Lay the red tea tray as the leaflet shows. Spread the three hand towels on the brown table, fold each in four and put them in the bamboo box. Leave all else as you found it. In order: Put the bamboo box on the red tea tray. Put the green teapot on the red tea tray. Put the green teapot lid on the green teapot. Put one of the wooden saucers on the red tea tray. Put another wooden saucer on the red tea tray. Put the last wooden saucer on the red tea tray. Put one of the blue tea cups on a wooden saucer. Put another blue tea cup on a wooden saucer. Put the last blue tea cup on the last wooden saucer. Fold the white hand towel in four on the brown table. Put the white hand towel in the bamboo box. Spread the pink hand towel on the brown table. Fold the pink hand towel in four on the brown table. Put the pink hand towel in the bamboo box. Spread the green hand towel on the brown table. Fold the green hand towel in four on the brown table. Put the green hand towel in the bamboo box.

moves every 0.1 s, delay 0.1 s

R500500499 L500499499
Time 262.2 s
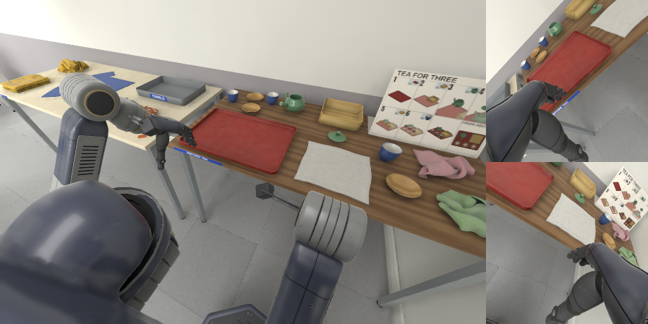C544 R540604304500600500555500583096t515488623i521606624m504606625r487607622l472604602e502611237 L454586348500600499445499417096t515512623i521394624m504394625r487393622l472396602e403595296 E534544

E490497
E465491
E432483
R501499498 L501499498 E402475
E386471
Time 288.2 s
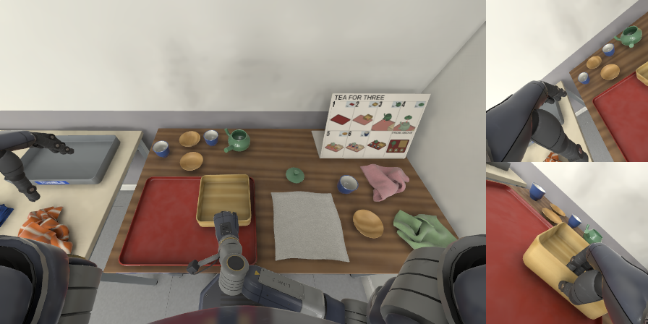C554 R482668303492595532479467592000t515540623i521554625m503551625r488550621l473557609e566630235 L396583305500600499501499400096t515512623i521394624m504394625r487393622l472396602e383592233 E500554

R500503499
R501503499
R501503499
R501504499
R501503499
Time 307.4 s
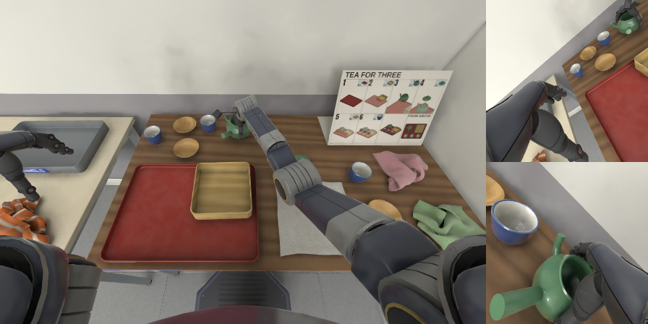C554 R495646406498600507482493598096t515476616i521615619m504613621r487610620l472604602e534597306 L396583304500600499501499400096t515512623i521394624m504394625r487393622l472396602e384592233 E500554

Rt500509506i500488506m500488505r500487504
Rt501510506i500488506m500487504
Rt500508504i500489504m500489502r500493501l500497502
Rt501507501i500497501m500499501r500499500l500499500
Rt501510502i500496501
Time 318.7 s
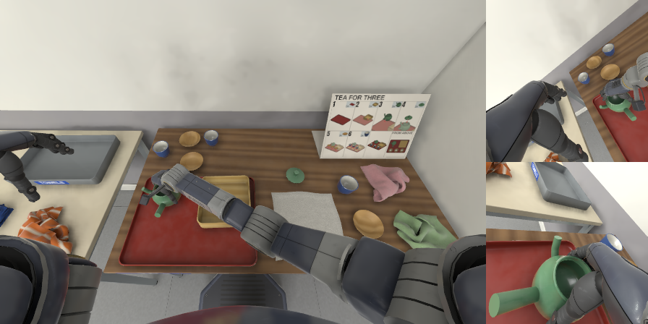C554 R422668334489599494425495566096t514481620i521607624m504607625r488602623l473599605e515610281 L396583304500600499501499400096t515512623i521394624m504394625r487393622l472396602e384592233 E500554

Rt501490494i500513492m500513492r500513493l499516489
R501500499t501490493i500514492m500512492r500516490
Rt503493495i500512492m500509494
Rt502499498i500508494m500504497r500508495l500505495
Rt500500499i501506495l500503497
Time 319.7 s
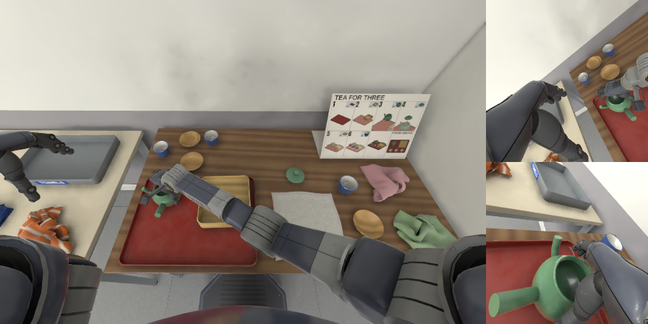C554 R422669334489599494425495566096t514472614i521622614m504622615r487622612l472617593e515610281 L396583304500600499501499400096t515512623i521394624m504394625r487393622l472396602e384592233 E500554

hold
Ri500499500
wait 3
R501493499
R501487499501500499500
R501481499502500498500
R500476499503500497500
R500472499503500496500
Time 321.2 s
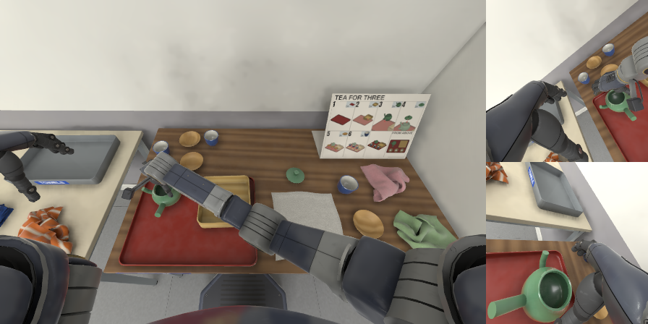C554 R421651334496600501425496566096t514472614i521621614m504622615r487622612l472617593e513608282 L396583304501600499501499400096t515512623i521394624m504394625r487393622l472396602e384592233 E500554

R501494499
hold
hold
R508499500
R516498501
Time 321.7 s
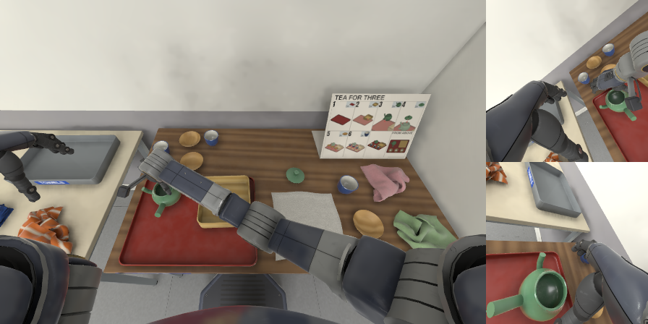C554 R422647335498600502425497566096t514472614i521621614m504622615r487622612l472617593e513607282 L396583304501600499501499400096t515512623i521394624m504394625r487393622l472396602e384592233 E500554

R526498503
R533498505
R539499506
R542498506
R543498506
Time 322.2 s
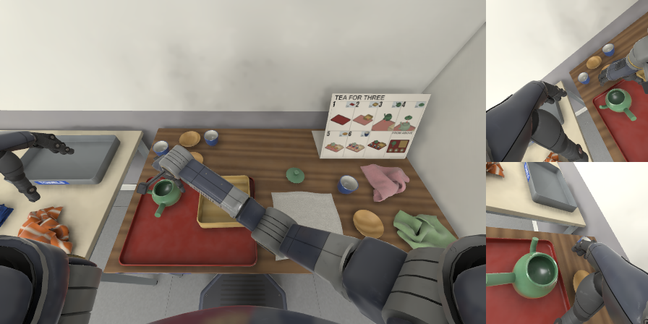C554 R436646337497600502425497566096t514472614i521621614m504622615r487622612l472617593e522615281 L396583304501600499501499400096t515512623i521394624m504394625r487393622l472396602e384592233 E500554

R543498506
R543498507
R543498507
R543498506
R543497506
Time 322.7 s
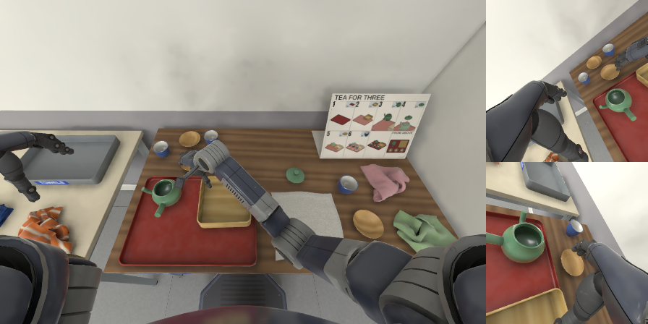C554 R459645341497600502425497566096t514472614i521621614m504622615r487622612l472617593e535623276 L396583304501600499501499400096t515512623i521394624m504394625r487393622l472396602e384592233 E500554

R543497507
R543498507
R543498506
R544498506
R544498507
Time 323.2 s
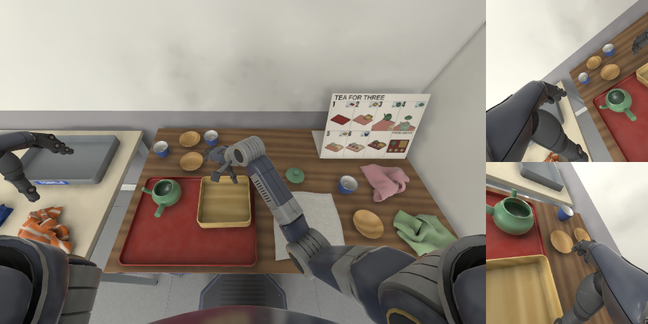C554 R479645345498600502424497565096t514472614i521621614m504622615r487622612l472617593e544627271 L396583304501600499501499400096t515512623i521394624m504394625r487393622l472396602e384592233 E500554

R543499507t501501500r500500501
R543500506500502500500i500499501m500499501
R542502506500504500500t501503502i500497502m500497502r500497502l500499501
R542505507499507500500t502505503m500498501
R542508508499510499500t502502502i500497502m500497502r500495503l500497503
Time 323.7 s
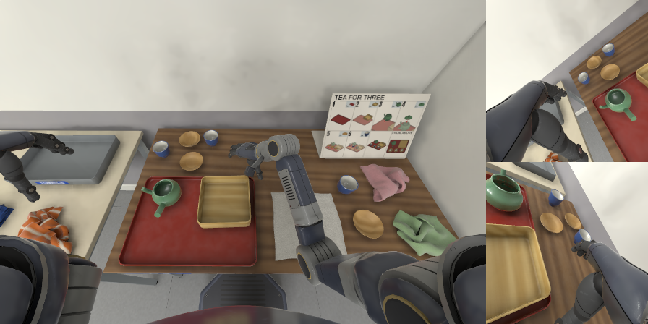C554 R505644349497600502426496568096t513474614i521620615m504621616r487622613l472617593e550629268 L396583304501600499501499400096t515512623i521394624m504394625r487393622l472396602e383592233 E500554

R542510508500511499500t501503502i500499500m501500500
R541511507500512499500t500505502i500497502m500498501r500495503l500496503
R541511507499512500500t500499500m500497502r500497502
R542510508499511500500t500501501i500497502m500496503r500495503l500496503
R542510508500511499500t500501501i500496503m500496503
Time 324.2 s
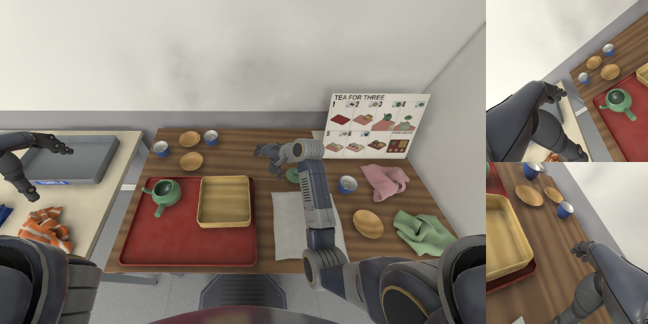C554 R527650354498600501442498581096t515480618i521616618m504618618r488615617l472611597e553630264 L396583304501600499501499400096t515512623i521394624m504394625r487393622l472396602e383592233 E500554

R541511507500512499500t500503502m500496503r500495503l500496503
R541511507500512500500t500503502i500496503m500495503
R541510507500511500500t500503502i500495503m500495503r500496502l500496503
R536508507500510499500t500506503i500494503m500495503l500498502
R529507505500508499500t500506502i500496501m500499500r500498501l500498502
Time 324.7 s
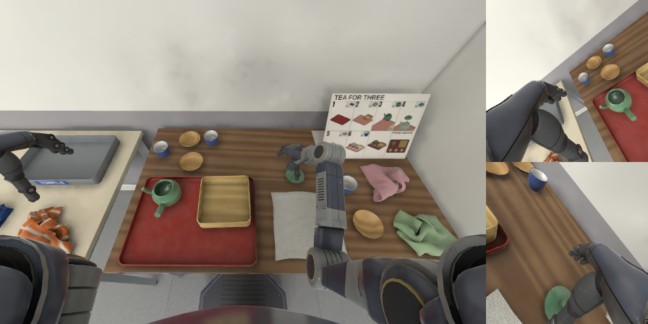C554 R549656359499600501460499592096t515482620i521611622m504611623r488609620l472607601e554630263 L396583304501600499501499400096t515512623i521394624m504394625r487393622l472396602e383592233 E500554

R521505503500506500500t500514503i500493502m500497500
R515503502500504500500t500503501i500500501m500499500
R507501501t500508502i500496502m500496502
R503500499500501499500t500495499i500501500m500499501
R501500499t500496500i500501500
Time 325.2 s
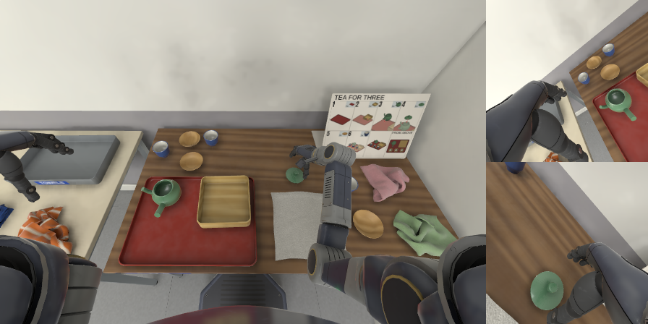C554 R559659361499600500470499595096t515492623i521605624m504607624r488607621l472604602e555630265 L396583304500600499501499400096t515512623i521394624m504394625r487393622l472396602e383592233 E500554

R500500499500500500500m500501500
hold
Rr500499500
Ri501500500r500484502l500495503
Ri502500500m501500500r500453492l502473507
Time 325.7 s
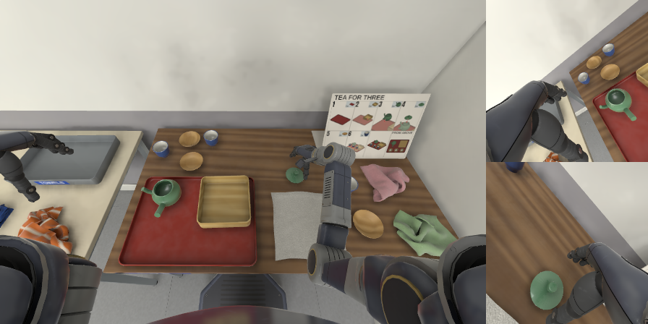C554 R559659361500600500470500595096t515488623i521606624m504607625r488606621l472604602e555630264 L396583304500600499501499400096t515512623i521394624m504394625r487393622l472396602e383592233 E500554

Ri502500500m502500500r502437463l506443493
Rr503454445l507441463
Rr502482456l504465454
Rl501492467
Rl500501487
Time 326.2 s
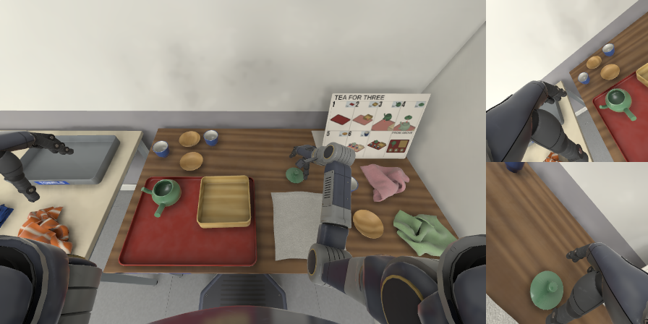C554 R559659361500600500470500595096t515488623i523604625m506607625r490540569l478538568e555630264 L396583304500600499501499400096t515512623i521394624m504394625r487393622l472396602e383592233 E500554

Rr500500498
hold
Rl500500499
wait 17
R501501499t500502501i501500500m500497500
R501503499t500506501i501496500m500495500
R501505499i500495500m500494500
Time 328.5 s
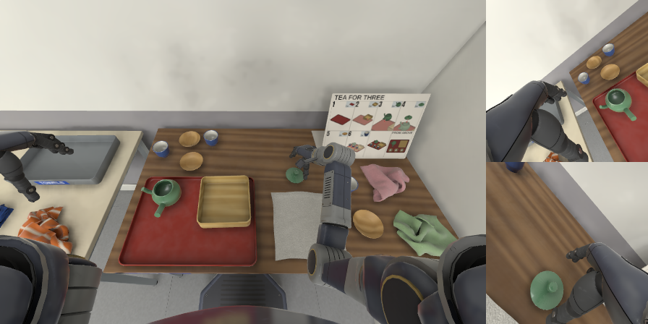C554 R559659361500600500470500595096t515488623i523604625m506606625r490540566l478539560e555630264 L396583304500600499501499400096t515512623i521394624m504394625r487393622l472396602e383592233 E500554

R501507499t500506502i500501500m500498501l501500499
R501508499t500514502i500498500m500494501r500500498l501501498
R501509499t500508500i500500498m500492500r500499500l501500500
R502509499t500508499i500494499m500489500r500500501
R502509500t500505499m500489500r500500501
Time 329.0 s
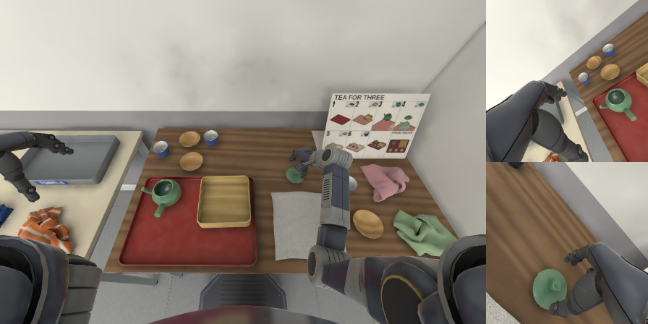C554 R560663361500600500470500595077t515503625i523595627m506595625r490540565l479539559e555630263 L396583304500600499501499400096t515512623i521394624m504394625r487393622l472396602e383592233 E500554

R501509500t500508500i501492499m500489500
R501509499t500507500i500490500
R501510499t500508500i500489500m500495500
R501511499i500489500m500495500
R501511499t500502500i500496500m500495500
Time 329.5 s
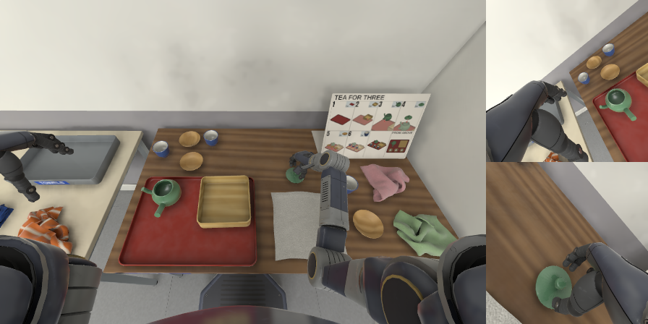C554 R560668361500600500470500595056t515512625i523583626m506583626r490540566l479539560e555630263 L396583304500600499501499400096t515512623i521394624m504394625r487393622l472396602e383592233 E500554

R501510499t500503500i500495500m500495500
R501507499t500503500m500495500
R501504499t500504500i500497500
R500502499t500505499i500496499m500497499l500500499
R500501499t501513498i500493499m500493498r500500497l500500498
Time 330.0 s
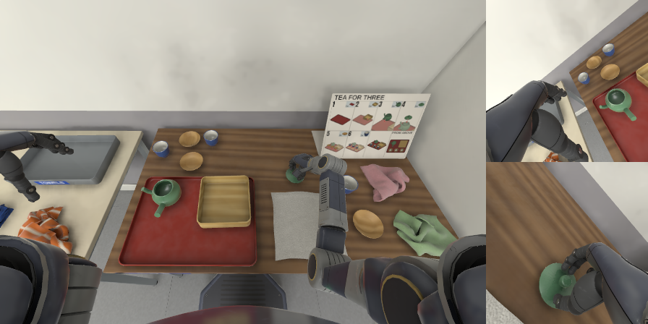C554 R560673361500600500470500595042t515518625i524575626m506575626r490540566l479539560e555630262 L396583304500600499501499400096t515512623i521394624m504394625r487393622l472396602e383592233 E500554

Rt500501500i501500500m501500500r500501500l500501500
Ri500502501m500502501r500500501
Rt500500501i500497500m500498501l500500501
Rt500504500
Rt500505500i500494500m500495500
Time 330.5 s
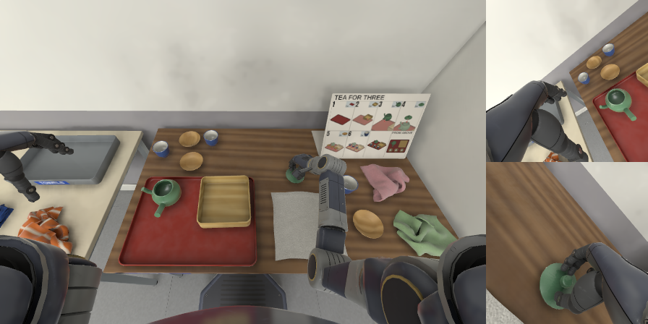C554 R560673361500600500470500595036t515522624i524572626m506573625r490540566l479539560e555630262 L396583304500600499501499400096t515512623i521394624m504394625r487393622l472396602e383592233 E500554

Rt500505500i500496500m500495500
Rt500504500i500496500m500495500
Rt500504500i500495500m500495500
Rt500504500i500495500m500495500
Rt500504500i500495500m500495500
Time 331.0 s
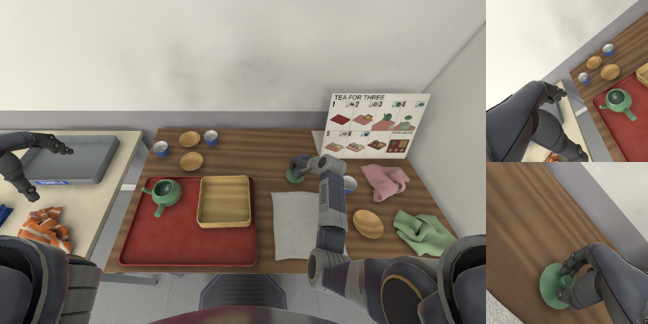C554 R560673361500600500470500595019t515529624i524563625m506564626r490540566l479539560e555630262 L396583304500600499501499400096t515512623i521394624m504394625r487393622l472396602e383592233 E500554

Rt499500500i500495500m500494500
R501500499i500495500m500499500
Ri500494500m500500499
Rt500504499i500499500m500497499
Rt501510498i499497499m500494498r500500499l500500499
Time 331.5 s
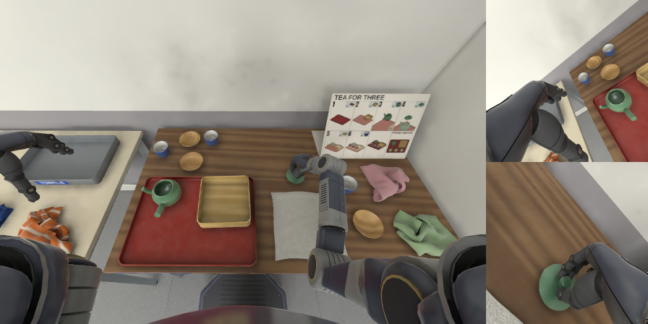C554 R560673361500600500470500595016t515529625i524557626m506562626r490540566l479539560e555630262 L396583304500600499501499400096t515512623i521394624m504394625r487393622l472396602e383592233 E500554

Rt502515496i498495497m500491497r500500497l501500497
hold
Rt501514496r500500497l501501497
Rr500500497l501500497
Rr500500497
Rr500500497l500500498
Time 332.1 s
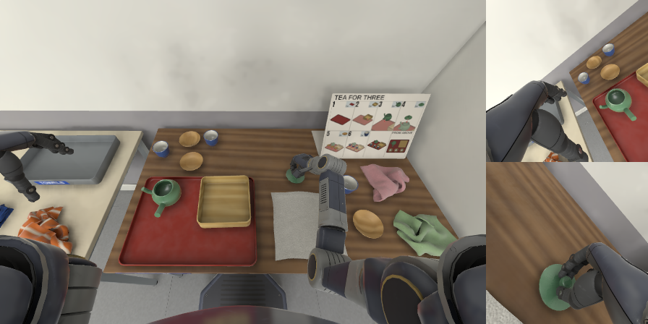C554 R560673361500600500470500595014t515530625i524557625m507561626r490540563l479540556e555630262 L396583304500600499501499400096t515512623i521394624m504394625r487393622l472396602e383592233 E500554

hold
Rr500501497l500500498
hold
Rl500501498
R501501499
Rr499501499
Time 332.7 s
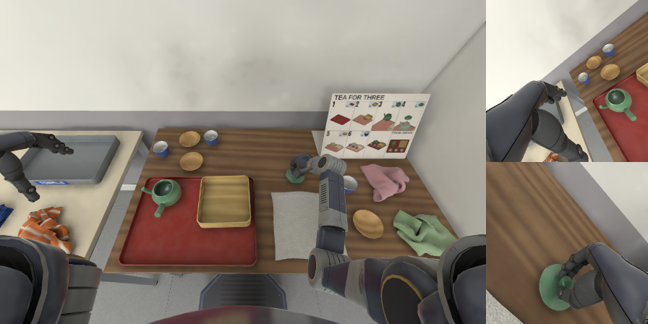C554 R560673361500600500470500595014t515530625i524557625m507561626r491541558l479540552e555630262 L396583304500600499501499400096t515512623i521394624m504394625r487393622l472396602e383592233 E500554

Rt501515496i499494498l500501499
Rt501517495m499491497
Rt501518494i499493497m499490496r500501499l500501499
Rt502519494
R501499499r500502499
R501497499
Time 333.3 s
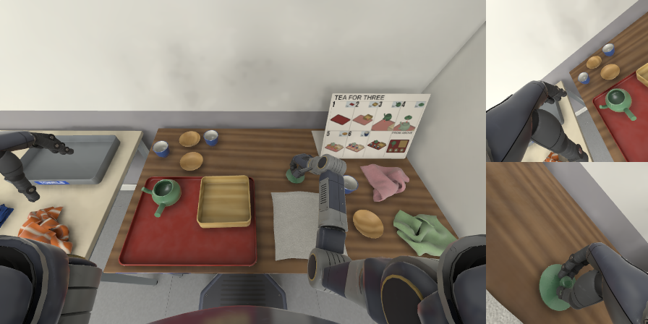C554 R560673361500600501470499595013t515531624i524556625m506561625r490542556l478542551e555630262 L396583304501600499501499400096t515512623i521394624m504394625r487393622l472396602e384592233 E500554

R501493499t501516496i498495499m500491497
R500488500t501515495
R499484500i498493498m500490496
R499483499
R499483499t501517495i499492497m500489496
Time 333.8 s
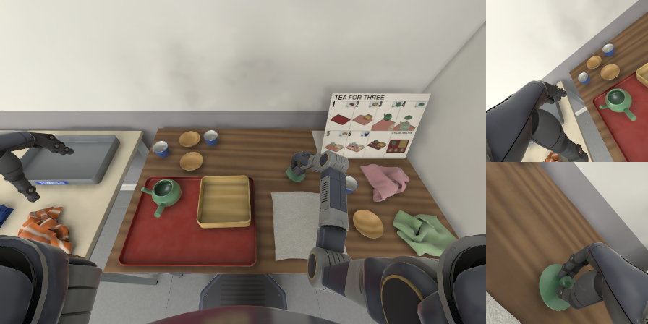C554 R560669361500600500470500596013t515531624i523557626m506561626r490543556l478542551e555630262 L396583304500600499501499400096t515512623i521394624m504394625r487393622l472396602e383592233 E500554

R499483500m499489495
R499484500
R500486499t501518494
R500489499
R500493499
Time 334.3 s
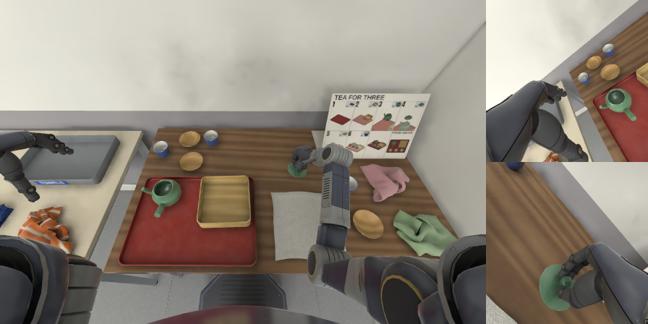C554 R559660361500600500470500595012t515531624i524557625m505561626r490543556l478542551e555630264 L396583304500600499501499400096t515512623i521394624m504394625r487393622l472396602e383592233 E500554

R500495499
hold
hold
hold
R496496498
R489492497
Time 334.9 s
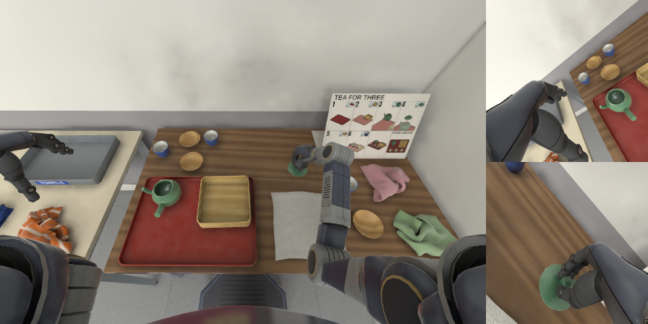C554 R559658361500600500470500595012t515531624i524557625m505561626r490543556l478542551e555630264 L396583304500600499501499400096t515512623i521394624m504394625r487393622l472396602e383592233 E500554

R481488496
R476485496
R472482495
R468480494
R467481493
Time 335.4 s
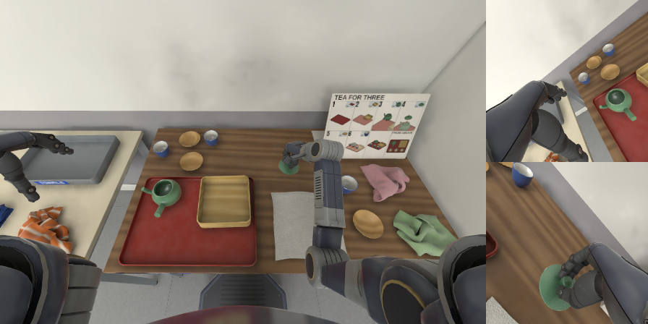C554 R546651359500600500470500595012t515531624i524557625m505561626r490543556l478542551e554630264 L396583304500600499501499400096t515512623i521394624m504394625r487393622l472396602e383592233 E500554

R467483493
R466487493500498500500
R464490493500496500500
R464494492499495501500
R463497492500494501500
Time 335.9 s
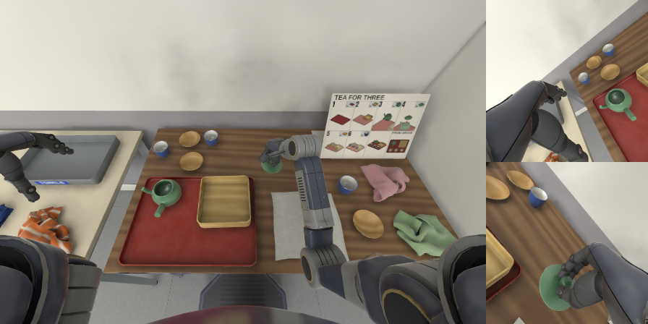C554 R527644355500600500467500594012t515531624i524557625m505561626r490543556l478542551e551629265 L396583304500600499501499400096t515512623i521394624m504394625r487393622l472396602e383592233 E500554

R463499491500494500500t500517494
R463499491500494500500
R463499491500494501500
R463499491500495501500
R462499491500495500500
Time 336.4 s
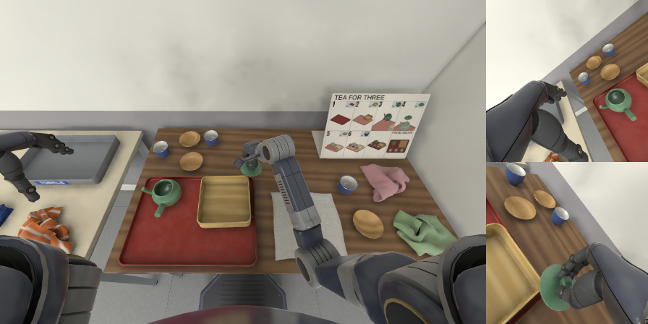C554 R506643351500600500456500590012t515531624i524556625m505561626r490543556l478542551e549629267 L396583304500600499501499400096t515512623i521394624m504394625r487393622l472396602e384592233 E500554

R462499491500494500500
R463499491500494500500
R463499491500494501500
R463499491501494501500
R463499492501494500500
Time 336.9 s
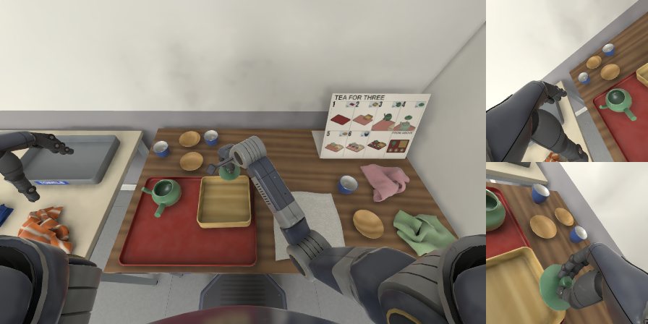C554 R485643347500600499447500585012t515531624i524556625m505561626r490543556l478542551e544627271 L396583304500600499501499400096t515512623i521394624m504394625r487393622l472396602e384592233 E500554

R463499491500495500500
R463499491500495501500
R462499491500494501500
R463498491500494500500
R463498491500494500500
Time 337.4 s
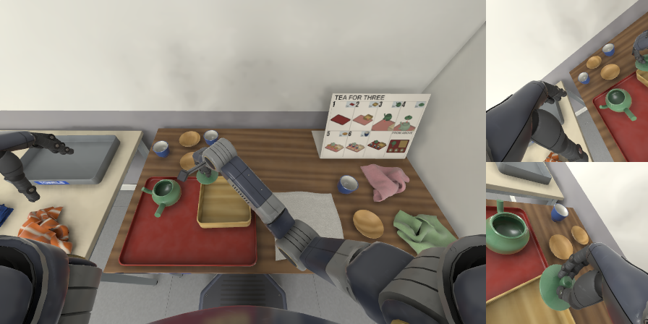C554 R466643343500600499439500579012t515531624i524556625m505561626r490543556l478542551e537623276 L396583304500600499501499400096t515512623i521394624m504394625r487393622l472396602e384592233 E500554

R463499491501494501500
R463499491501495501500
R463499491500495500500
R463498491500494500500
R463498491500494501500
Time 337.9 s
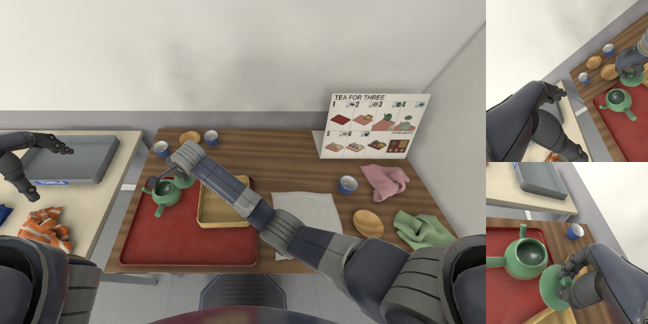C554 R443643338501600499430501572012t515531624i524556625m505561626r490543556l478542551e526617281 L396583304500600499501499400096t515512623i521394624m504394625r487393622l472396602e384592233 E500554

R464500491500495501500
R466502492500495501500
R472507495
R481512497t499517494i498492497
R488512498
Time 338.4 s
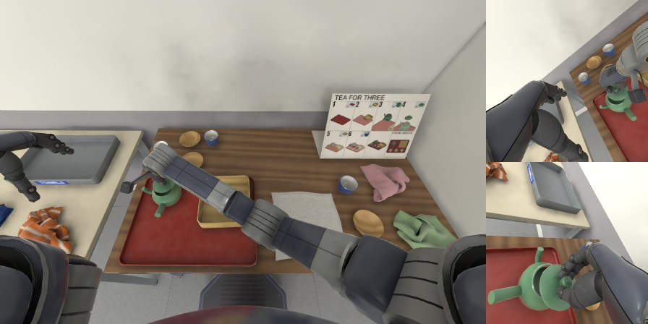C554 R425646335500600499425501566012t515531624i524556625m505561626r490543556l478542551e515608284 L396583304500600499501499400096t515512623i521394624m504394625r487393622l472396602e384592233 E500554

R493508499
R497504499
R501501499501499500500
R502499499
hold
